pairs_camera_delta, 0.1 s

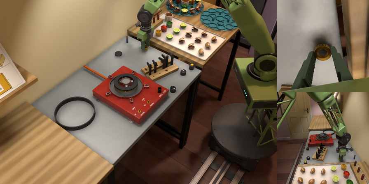R 43 -280 1872, -1 69 72, 61 -57 55, 38. Base. Camera 1998, 0 -69 -72

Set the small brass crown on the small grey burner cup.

position x=-7 y=+2 z=-32 rotation rx=+0.0 ry=+0.0 rz=+0.1 grip=-6 | base forward=+0 left=+0 turn_left=+0.0
